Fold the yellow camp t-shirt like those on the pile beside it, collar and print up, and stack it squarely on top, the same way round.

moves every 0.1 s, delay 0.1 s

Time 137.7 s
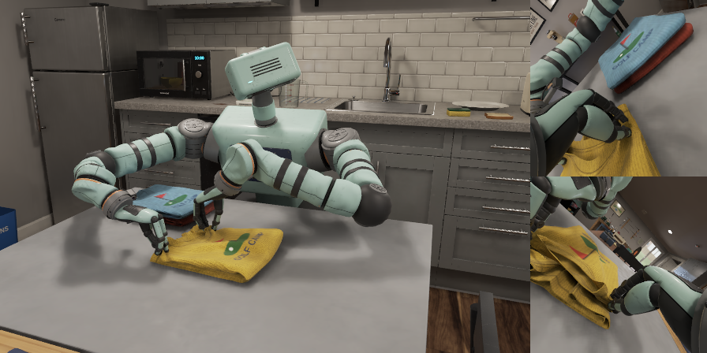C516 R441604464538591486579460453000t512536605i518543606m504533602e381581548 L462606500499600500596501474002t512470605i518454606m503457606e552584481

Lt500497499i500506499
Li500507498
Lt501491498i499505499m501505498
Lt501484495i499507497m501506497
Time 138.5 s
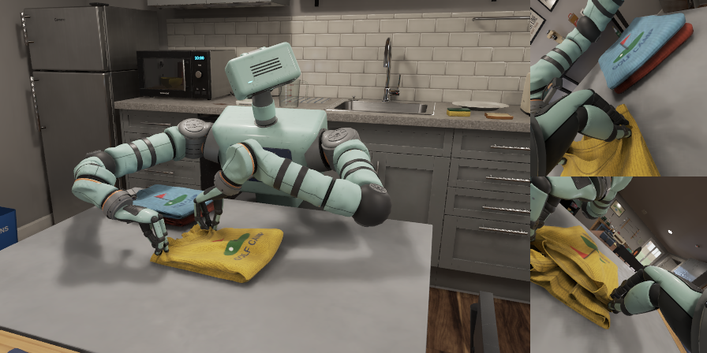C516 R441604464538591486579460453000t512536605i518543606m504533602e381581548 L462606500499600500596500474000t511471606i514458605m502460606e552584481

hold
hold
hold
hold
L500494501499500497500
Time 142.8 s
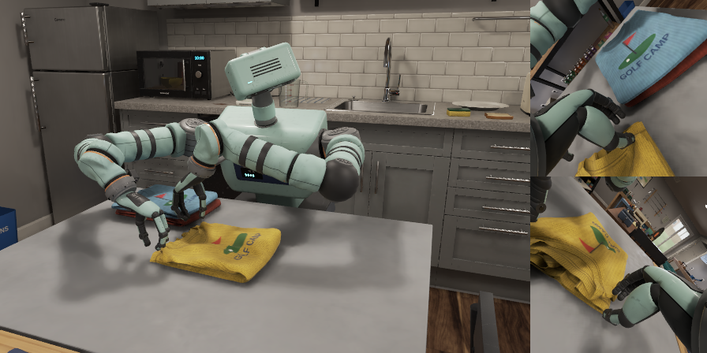C516 R436600467508600497586492450026t513520604i518559605m503559605e383567544 L452599503514599495596485474026t512481605i518441605m503442605e535571481

R504487501502500505500 L503490499503500508500
R506488501501500504500 L505490498503500507500
R507488501501500503500 L506490498502500506500
R507489500501500502500 L506492498502500505500
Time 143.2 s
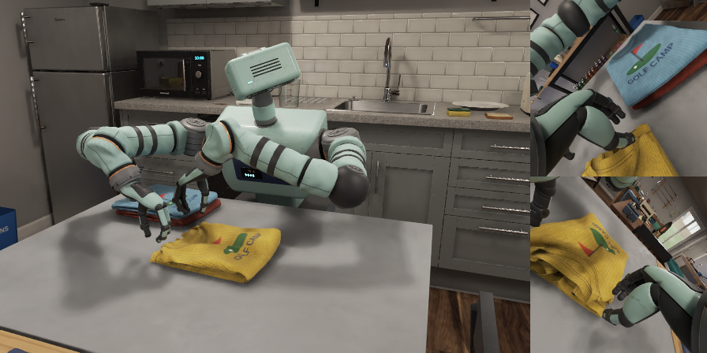C516 R438595467502600500586498450026t513520604i518559605m503559605e386563542 L453595502503600499597497474026t512481605i518441605m503442605e541574480

R505492500 L504494499501500503500
R502497501500500501500 L502497500
hold
hold
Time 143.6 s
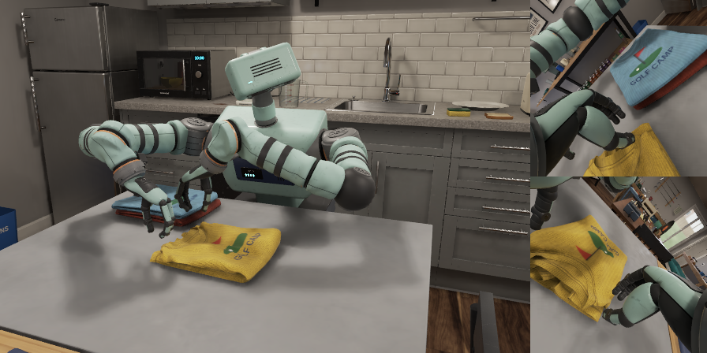C516 R439594467500600500586500450026t513520604i518559605m503559605e387561541 L454594501500600500597500474026t512481605i518441605m503442605e542575480

R502501501t500497500i500503500m500503500 L501502501t500502500i500497500m500497500
R503504500t500491500i500508500m500508500 L502505500t500508500i500492500m500491500
R504507499t500490500i500510500m500510500 L503506499t500510500i500490500m500490500
R504508500t500492500 L503507498m500492500
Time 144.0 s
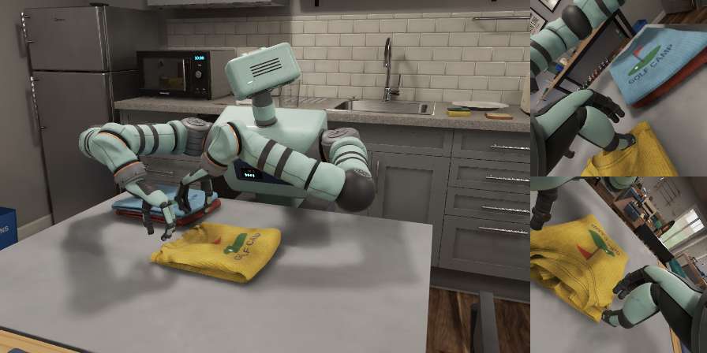C516 R440596466500600500586500450039t512514605i518565605m503565605e387563541 L454596501500600500597500474039t512486605i518435606m503435605e543576480

R503509501e502504498 L502509499
R502509501i500501500 L502510500
R501509501 L501510501e500514502
R501510501 L501510501501500500500
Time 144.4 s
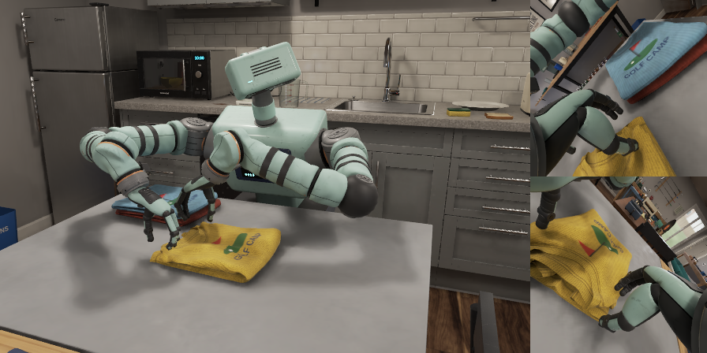C516 R441601466500600500587500450047t512510604i518569605m503569605e387564541 L455601500500600500597500474047t512490605i518431605m503431605e544580480

R500509500 L501509501
R500509501 L501509500
R501508501 L500508501
R501506501 L500506501
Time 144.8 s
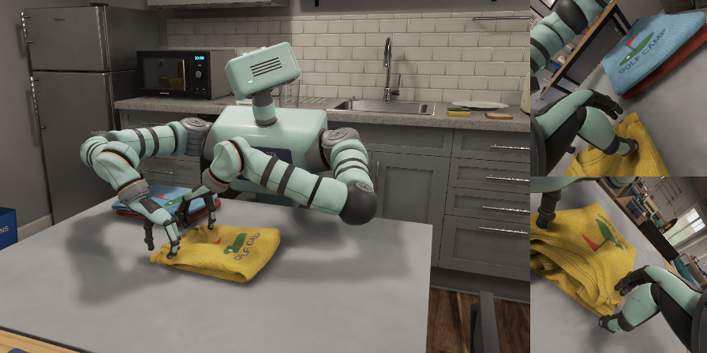C516 R441605466500600500587500450047t512510604i518569605m503569605e387567541 L455605500500600501597500474047t512490605i518431605m503431605e545584481

L501503501
hold
hold
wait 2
Lt501500500
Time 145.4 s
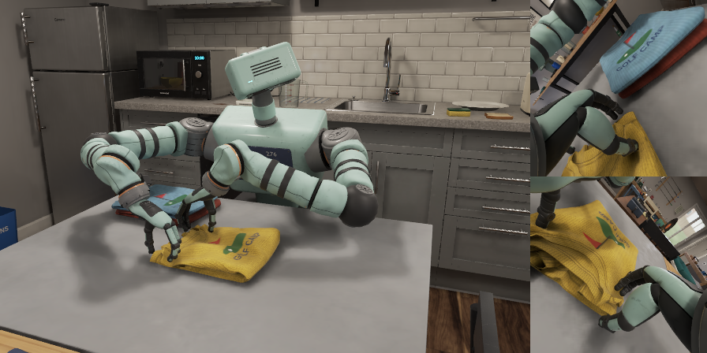C516 R441606466500600500586500450047t512510604i518569605m503569605e387567541 L455606500500600501597500474047t512491605i518431605m503431605e545585481

R501500501
Ri500500501
R500500501 L500500501
R500500501m501500501 L500501501
R500501501500500500500 Lt501499500
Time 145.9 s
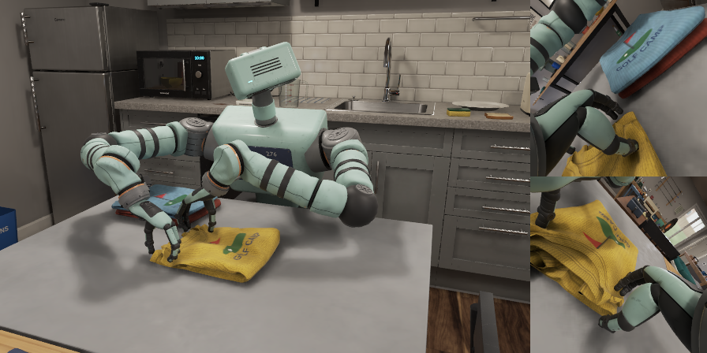C516 R441606466500600500586500450047t512510604i518569606m503569605e387568541 L455607500500600501597500474047t512491604i518431605m503431605e545585481

Ri500501500
L501501500
hold
hold
Ri500501499 L500501501
Rm500499499
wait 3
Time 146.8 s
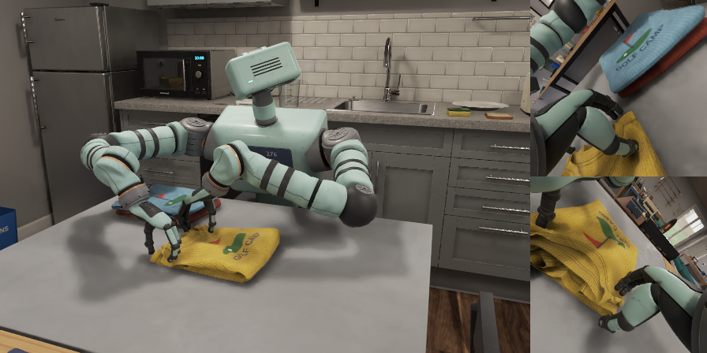C516 R441607466501600500586499450047t512510604i518569605m504569605e387568541 L455607500501600500597499474047t512491604i518431605m503431605e545585481

R500501501499500498500m499500500 L500502501499500498500
R500501501498500496500 L500503501498500496500
R499501501498500495500i501501501m499500501 L500503501498500496500
R499501501499500495500m500500501 L500502500498500496500t502499500
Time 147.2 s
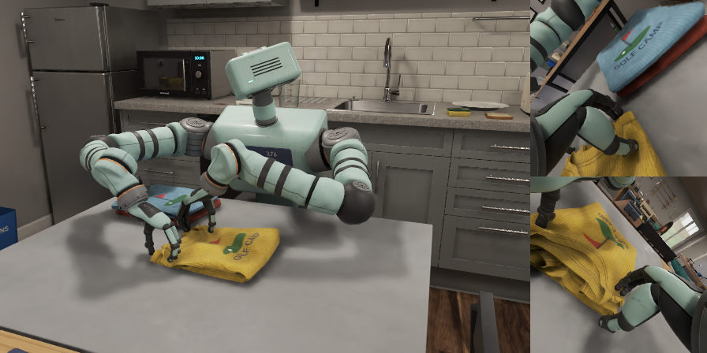C516 R441607466506600497586493450047t512510604i518569605m503569605e385570542 L455607500506600498596494474047t512491604i518431605m503431605e543583481

L500502500499500497500
hold
L501501501
hold
hold
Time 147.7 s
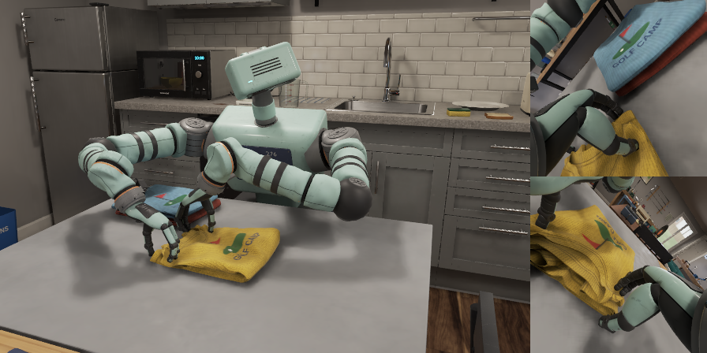C516 R441607466509600497586491450047t512510604i518569606m503569605e385571543 L455607500509600497596491474047t513491604i518431605m503431605e542581481

Rt500502500i500498500m500497500 Lt500497500i500502500m500502500
R502500500t500505500i500495500m500495500 L502501501t500494500i500505500m500505500
R503500499m500495500 L503501500
R503500499500500500500t500505500i500495500m500495500 L503502500i500505500m500505500
R503501499t500504500i500494500m500495500 L503502500500500500500t500496500i500505500m500505500
R503501499499500500500t500504500i500494500m500495500 L503502500t500496500i500505500m500505500
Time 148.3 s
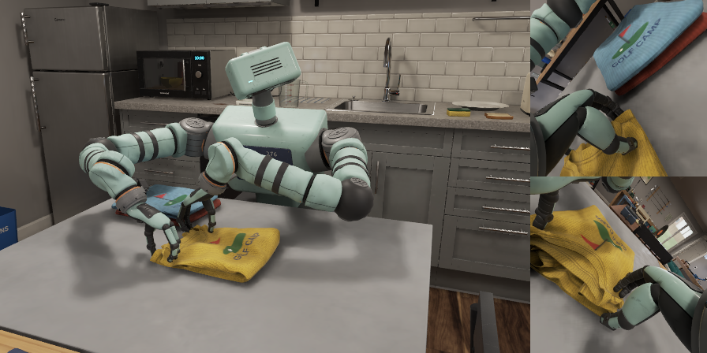C516 R442607466509600497586490450037t513515605i518564606m503564605e385571542 L456608500509600497596491474038t512487604i518436605m503436605e543581480

R503501499t500504500i500494500m500495500 L503502500500500500500t500496500i500505500m500505500
R503501499500500499500t500504500i500494500m500495500 L503501500500500499500i500505500m500505500
R503501499t500504500i500494500m500495500 L503501499500500499500t501496501i500506500m500505500
R503501499500500499500t500505500i500494500m500495500 L503502499500500499500t501496501i500506500m500505500
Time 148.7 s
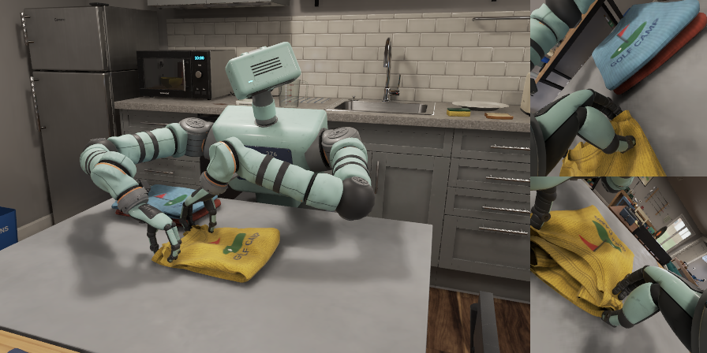C516 R443607465511599496586489450027t513519605i518558606m503558605e386572542 L457607500511599496596489474029t512483604i518442606m503442605e543580480

R504501499499500498500t500505500i500493500m500495500 L503502500499500499500i500506500m500505500
R504502499t500505500i500493500m500495500 L503501500499500498500t500496500i500506500m500505500
R503501499499499498500t500505499i500493499m500495500 L503502500500500498500t501495500i500506500m500505500
R503501499t500505499i500493499m500496500 L503502499500500498500t501495500i500506500m500505500
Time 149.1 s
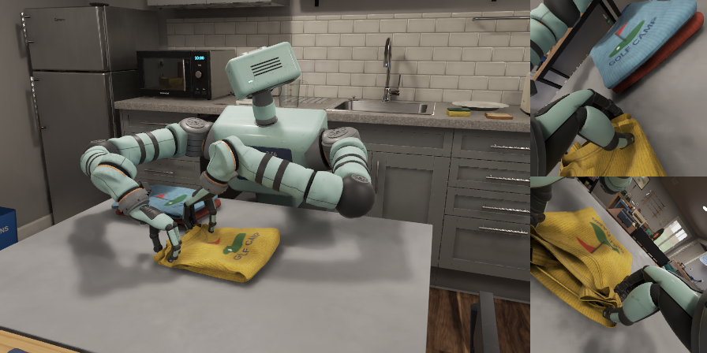C516 R444607464513599495586486450017t513522605i518552606m503553605e386573541 L458607500513599495596486474019t512479604i518449606m503447605e543579480

R503501499500500498500t500506499i500493499m500495500 L503501499499500498500t501495500i500507500m500506500
R503501499499500497500t500505500 L503501500499500498500t501495500i500507499m500506500
R503501499499500497500i500493500m500496501 L503502500499500497500t500494500i500508499m500506500
Rt500501499i500494499m500495500 L503502500t500494500i500508498m500507499
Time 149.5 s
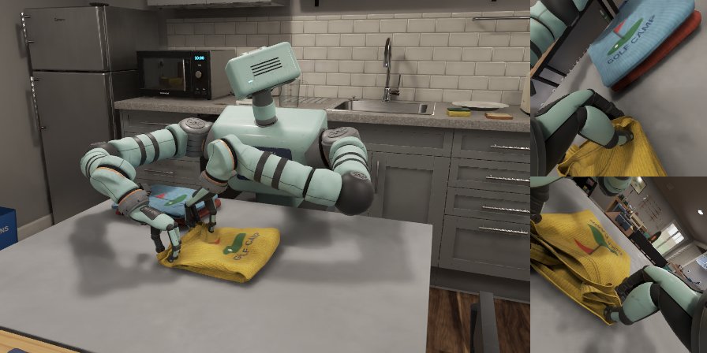C516 R446607464518598494585481451011t512524605i518547606m503548605e386575541 L459607499517598494595482474011t512476605i518454606m503452606e542577480

Rt500501499i500493499m500495500 Lt500498500m500507499
Ri500493498m500494499 Li500506498m500508499
R501502500m500494499 Lt501492498i499504498m500504498
Rt501506499i499498499m500498499 Lt502483496i498508497m501505497
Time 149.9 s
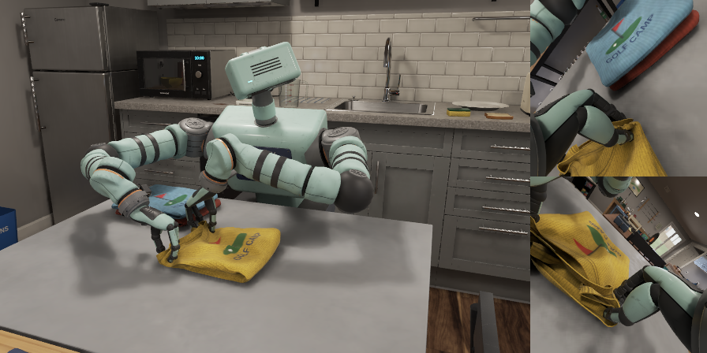C516 R446607463519598494585481451009t512521605i518542605m503544606e387575541 L459607499518598494595481474008t512478606i519459605m503457607e542577480

Rt501515497i499493497m501497498 Lt502475492i498512494m501507495
Rt502522494i498489495m501495497 Lt503473490i498515493m501508495
Rt503524492i498486494m501493497
Rt503522492
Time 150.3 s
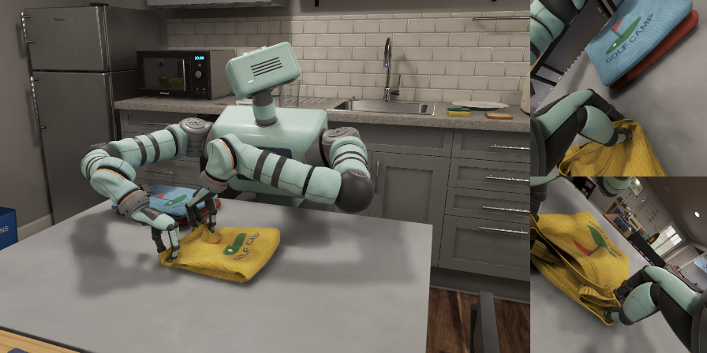C516 R446607463519598494585481451004t511525605i517541605m504542604e387575541 L459607499518598494595481474003t511474605i517459605m503458605e542577480

Rt503522492 Lt503476491
Rt503523492i498486493m500493497
hold
Rt503524491m500493497
Rm501493497
Ri498486493
hold
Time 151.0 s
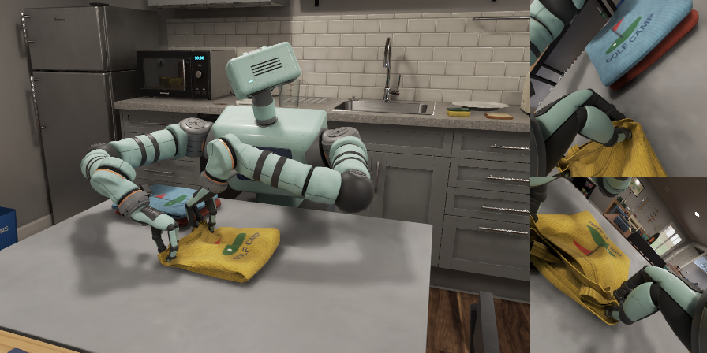C516 R446607463519598494585481451002t511525605i518539605m503540605e387575541 L459607499518598494595481474003t512474605i518459605m503458605e542577480

hold
Ri498486493
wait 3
Rt504525491
R500500501 L501500501
R501496500 L501496500
R502491500 L502491500
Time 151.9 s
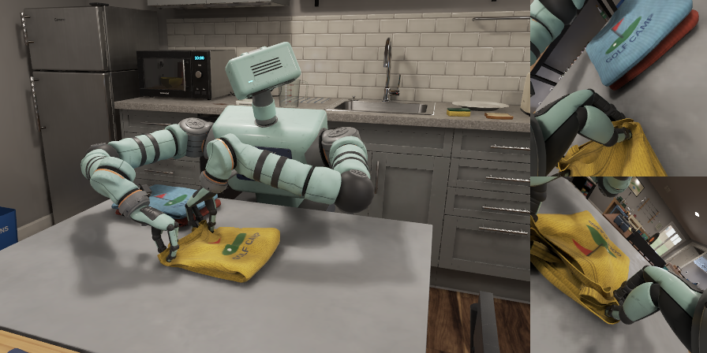C516 R446607463518598494585481451002t511525605i518539605m504540605e387575541 L459607499518598494595481474003t512474605i518459605m503458605e542576480

R503487500m500492496 L503487500
R504485500 L503485501
R504484500 L504484501
R504484500m502493497 L505484500
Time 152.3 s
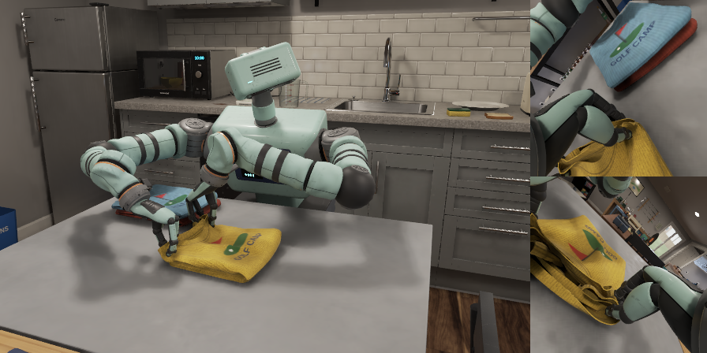C516 R447602463518598494585481451001t511526605i518539604m502539605e387572540 L460602499518598494595481474003t512473605i518459605m503458605e543572480

R505485500 L505484499
R506485500 L505484499
R507485500t504525491 L506485499
R507487500 L507487500
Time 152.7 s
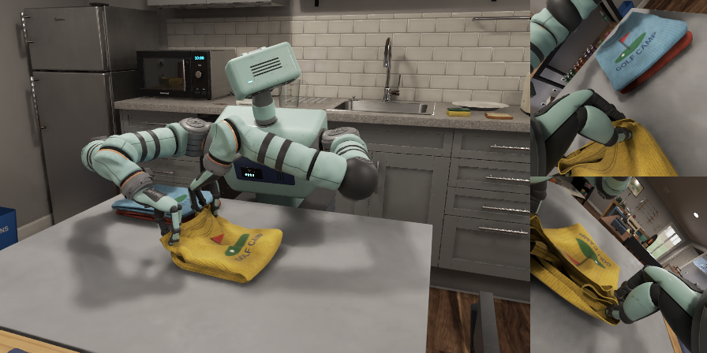C516 R449595462518598494585481451001t511526605i518539604m502539605e389568539 L462595498518598494595481474003t512473605i518459605m503458605e545567480

R506489499 L507489500
R505492500m502493496 L505491500
R503495501
L501498501
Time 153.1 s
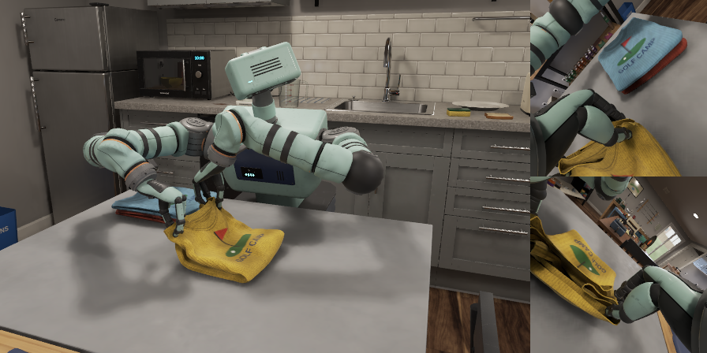C516 R451591462518598494585481451001t511526605i518539604m502539605e390566538 L465591498518598494595481474003t512473605i518459605m503458605e546565480

hold
R500499501
hold
hold
R500499501
hold
R500499501
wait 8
R504494500 L504494500
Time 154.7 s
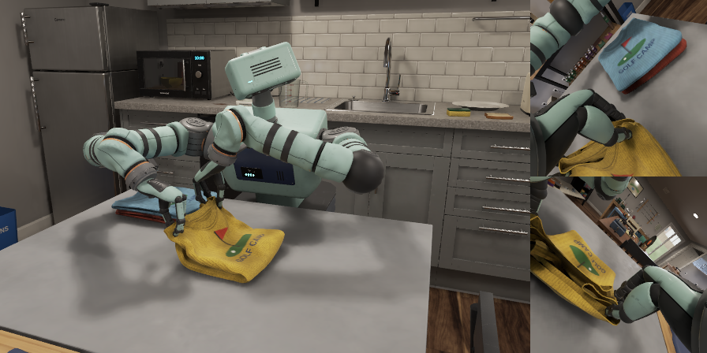C516 R451591462518598494585481451001t511526605i518539604m502539605e390567538 L465591498518598494595481474003t512473605i518459605m503458605e546565480

R507489498500500501500 L507490498500500501500
R509487498 L509487498
R511487500500500501500 L511486499500500501500
R512485501500501502500 L511485500500500501500
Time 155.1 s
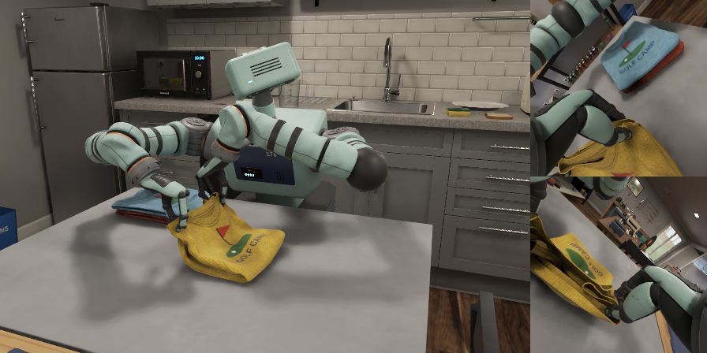C516 R454587461517598494585482451001t511526605i518539604m502539605e393563536 L468587497517598494595482474003t512473605i518459605m503458605e550562480

R512485501 L512485501501500501500
R513485502500500501500 L513485502501500501500
R514485503500500501500 L514485502500500501500
R514485504500500502500 L514485503500500501500
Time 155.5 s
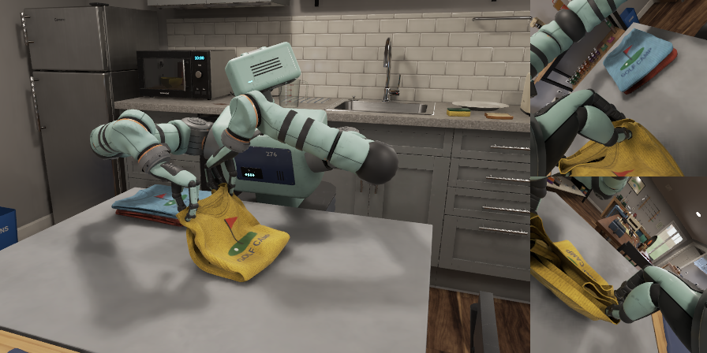C516 R459581461515599494585484450001t511526605i518539604m502539605e396559534 L473581497515599495595484474003t512473605i518459605m503458605e556559481

R515486505 L514486505501500502500
R515487506e508489496 L514487506
R515487507500500500500e507490497 L514488507
R514488509 L515488509
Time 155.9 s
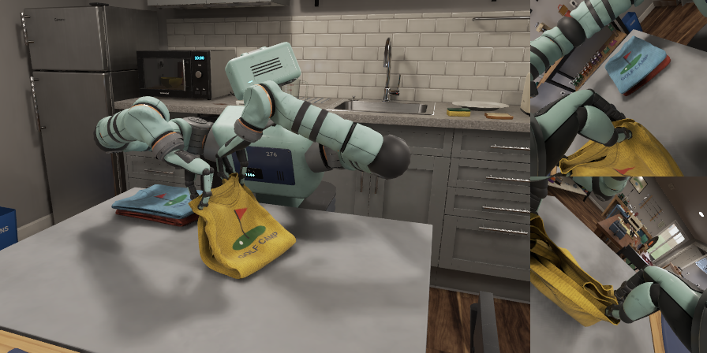C516 R466576463513599494585486450000t511526605i518539604m502539605e399554533 L479576499513599495596486474003t512473605i518459605m503458605e562556482

R515489511 L515488511
R515489513 L515489512
R515490514 L515490513
R515491513 L514491513
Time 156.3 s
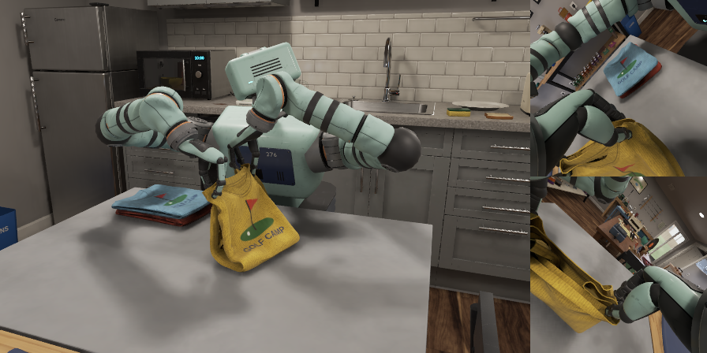C516 R472572467513599494585486450000t511526605i518539604m502539605e400550533 L486572504513599495596486474003t512473605i518459605m503458605e568553484

R514493513 L513493513
R512494513 L512494513
R510494511 L511494511
R506496507 L506496507
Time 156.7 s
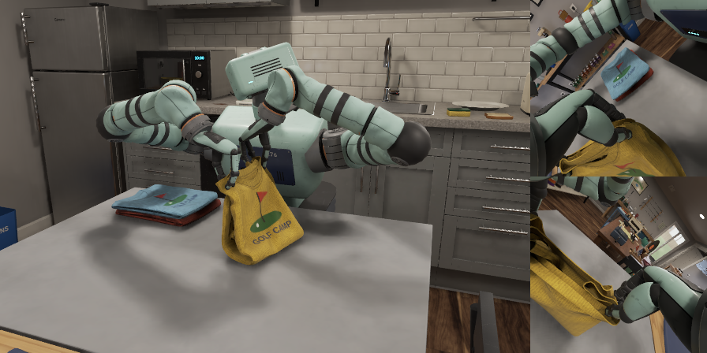C516 R478569473513599494585486450000t511526605i518539604m502539605e401548534 L492569509513599495596486474003t512473605i518459605m503458605e573550486

hold
R500499501501500500500
hold
L500498501
